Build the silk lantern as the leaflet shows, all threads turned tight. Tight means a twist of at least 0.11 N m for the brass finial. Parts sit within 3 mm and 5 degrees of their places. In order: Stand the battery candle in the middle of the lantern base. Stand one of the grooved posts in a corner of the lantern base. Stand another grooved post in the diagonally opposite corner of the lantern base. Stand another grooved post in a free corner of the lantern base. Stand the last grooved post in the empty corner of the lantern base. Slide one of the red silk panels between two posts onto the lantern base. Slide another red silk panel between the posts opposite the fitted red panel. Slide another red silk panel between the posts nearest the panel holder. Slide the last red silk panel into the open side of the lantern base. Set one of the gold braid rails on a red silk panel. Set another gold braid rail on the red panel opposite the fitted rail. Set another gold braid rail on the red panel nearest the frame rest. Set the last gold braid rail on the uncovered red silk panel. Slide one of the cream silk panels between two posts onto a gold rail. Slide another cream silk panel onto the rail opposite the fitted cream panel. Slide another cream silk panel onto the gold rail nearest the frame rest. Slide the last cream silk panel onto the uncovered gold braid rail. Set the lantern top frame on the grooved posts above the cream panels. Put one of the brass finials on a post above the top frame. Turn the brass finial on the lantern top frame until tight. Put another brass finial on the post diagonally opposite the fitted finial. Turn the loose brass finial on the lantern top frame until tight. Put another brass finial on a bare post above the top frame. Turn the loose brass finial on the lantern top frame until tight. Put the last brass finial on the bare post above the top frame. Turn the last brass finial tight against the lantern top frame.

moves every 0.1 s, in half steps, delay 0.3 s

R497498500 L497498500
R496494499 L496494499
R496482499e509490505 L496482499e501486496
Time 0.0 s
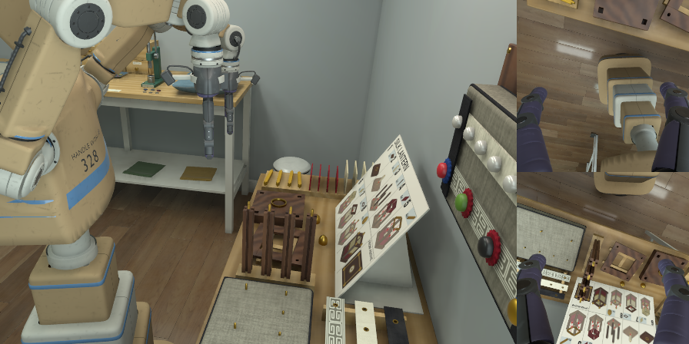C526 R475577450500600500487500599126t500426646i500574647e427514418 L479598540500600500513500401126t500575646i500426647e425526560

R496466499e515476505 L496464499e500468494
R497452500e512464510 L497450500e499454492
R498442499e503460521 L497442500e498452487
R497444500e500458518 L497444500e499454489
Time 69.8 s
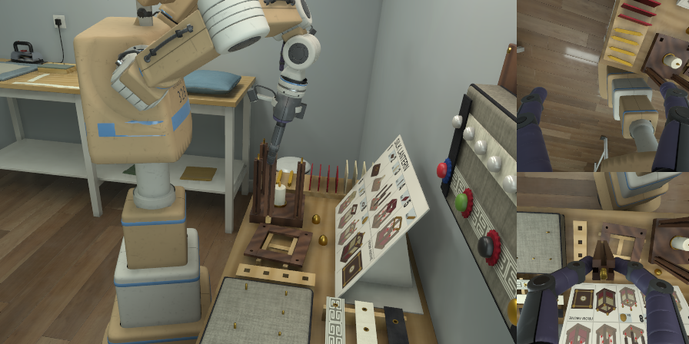C526 R509594464480598503516500599015t500484645i500516646e488519421 L522574593500600500516500401126t500575646i500426647e461498606

hold
hold
hold
hold
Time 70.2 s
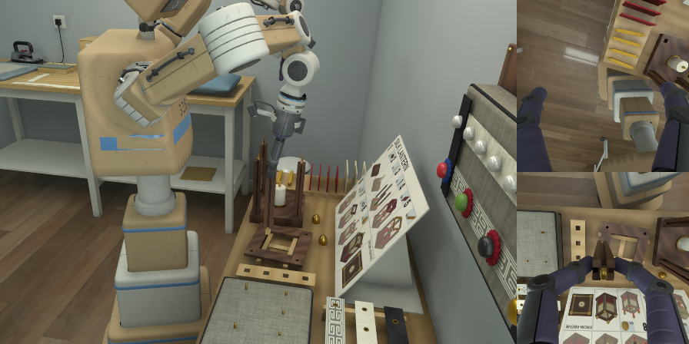C526 R509601464480598503516500599015t500484645i500516646e488524421 L522581593500600500516500401126t500575646i500426647e461504606

hold
R497494503 L497494500
R496480502e505484504 L496482502e504488495
R496464502e505468504 L496466502e505470497
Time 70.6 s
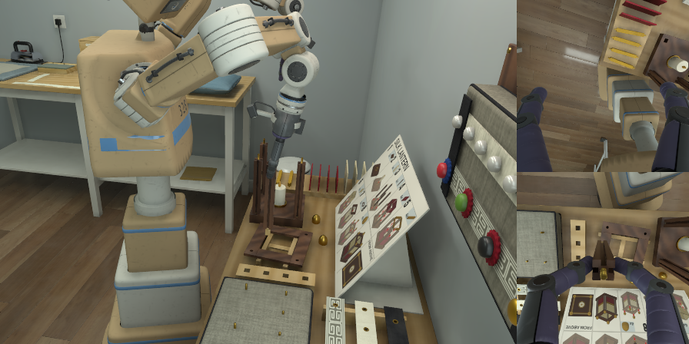C526 R509600464480598503516500599015t500484645i500516646e488524421 L522581593500600500516500401126t500575646i500426647e461503606

R496454502e505456504 L496456502e505460497
R497456503e503456505 L497456503e507460498
R497466503e503466505 L497468503e507472498
L497484503
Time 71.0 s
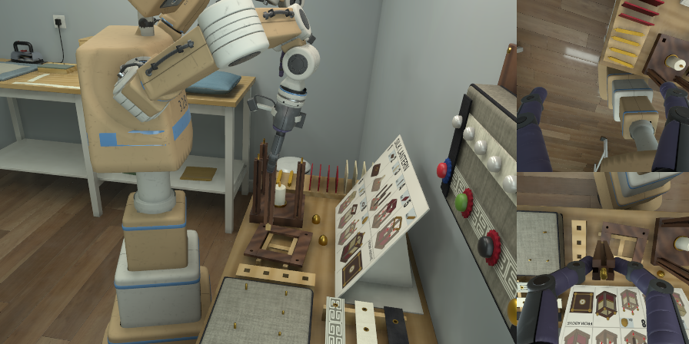C526 R509594464480598503516500599015t500484645i500516646e488519421 L522575593500600500516500401126t500575646i500426647e461498606

hold
hold
hold
hold
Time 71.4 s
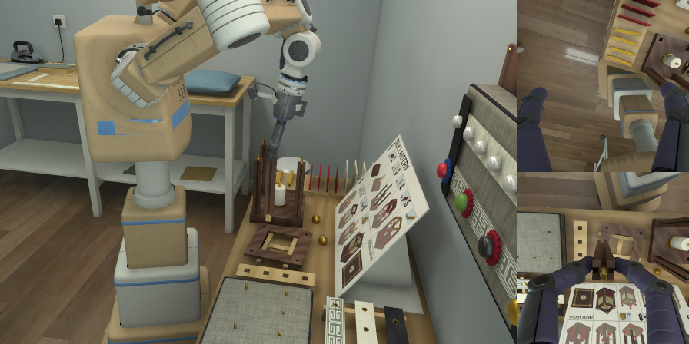C526 R509591464480598503516500599015t500484645i500516646e488514421 L522571593500600500516500401126t500575646i500426647e461494606

L496498502
R496506502e505510504 L496508502e505512497
R497522500e505526504 L497524500e505530497
R499538502e505540504 L496538502e505544497
R497540503e503544505 L497542503e505548497
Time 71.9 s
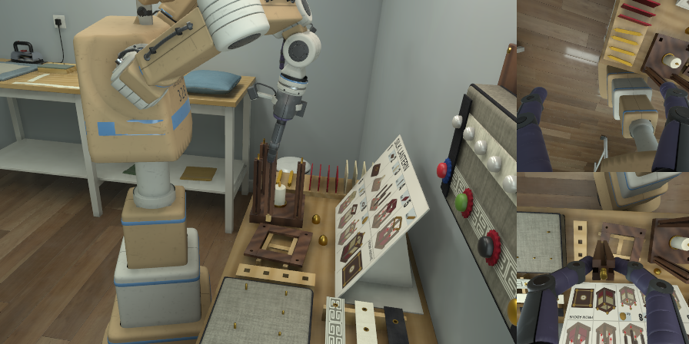C526 R509591464480598503516500599015t500484645i500516646e488515421 L522572593500600500516500401126t500575646i500426647e461494606

R496532502e505538504 L497534503e504540498
R496514502e503520503 L496516502e503524497
hold
hold
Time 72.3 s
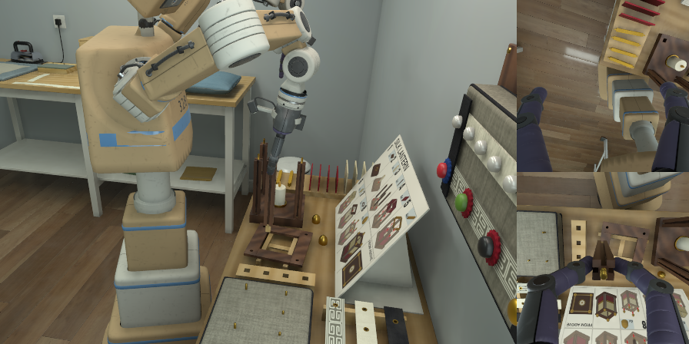C526 R509600464480598503516500599015t500484645i500516646e488523421 L522580593500600500516500401126t500575646i500426647e461502606

hold
hold
hold
R497490503e503494505 L497492503e505496497
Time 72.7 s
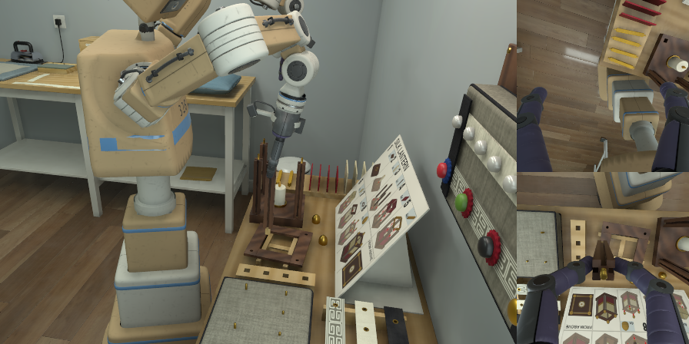C526 R509600464480598503516500599015t500484645i500516646e488524421 L522581593500600500516500401126t500575646i500426647e461503606

R496476502e503478505 L496476502e505482497
R496460502e502462504 L496460502e505468497
R496454502e503456505 L496454502e505460497
R496458502e505460504 L496460502e507464498
R497472503e505474504 L497474503e507478498
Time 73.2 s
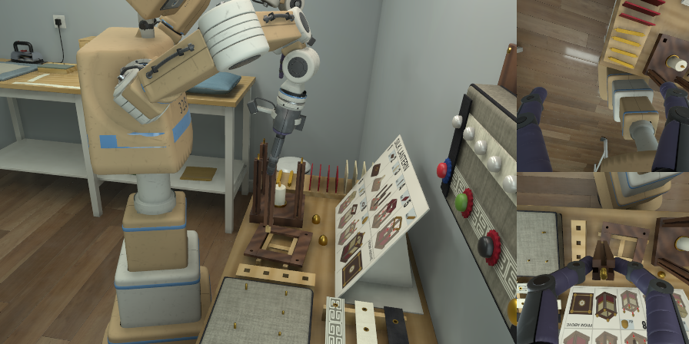C526 R509596464480598503516500599015t500484645i500516646e487520421 L522576593500600500516500401126t500575646i500426647e461499606

hold
hold
hold
hold
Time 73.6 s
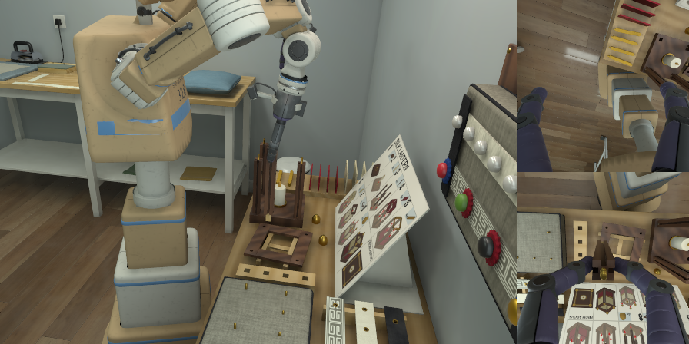C526 R509590464480598504516500599015t500484645i500516646e488514421 L522571593500600500516500401126t500575646i500426647e461493606

hold
L496498502 B501504500
B502515500
B504531500
B506543500
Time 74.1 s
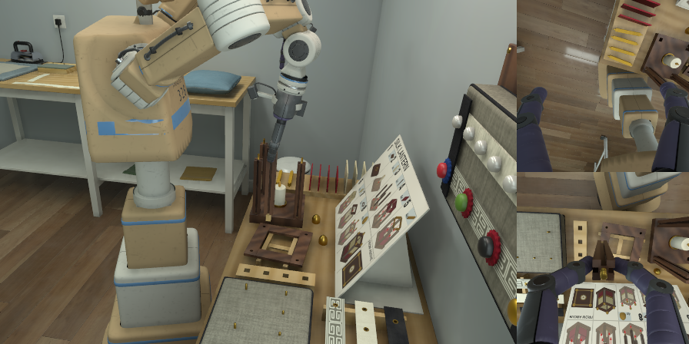C526 R509590464480598504516500599015t500484645i500516646e488514422 L522571593500600500516500401126t500575646i500426647e461494606

B507547500
B506541500
B503525500
R497502482
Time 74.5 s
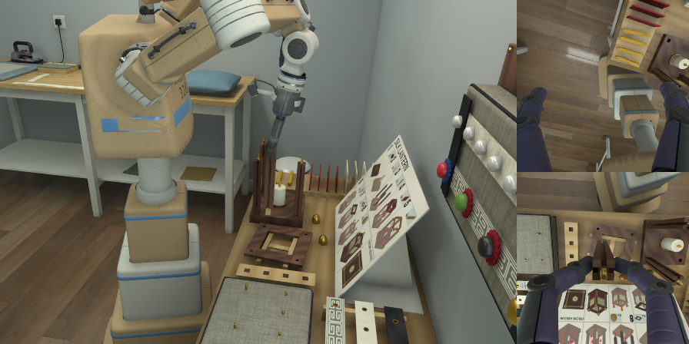C526 R508590478480598503516500599015t500484645i500516646e488514438 L521571607500600500516500401126t500575646i500426647e461494623

hold
hold
hold
hold
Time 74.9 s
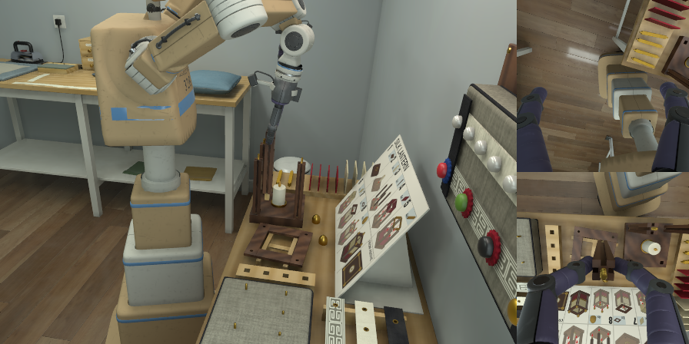C526 R508590487480598503516500599015t500484645i500516646e487515443 L521571616500600500516500401126t500575646i500426647e461493628

L497500510
hold
hold
hold
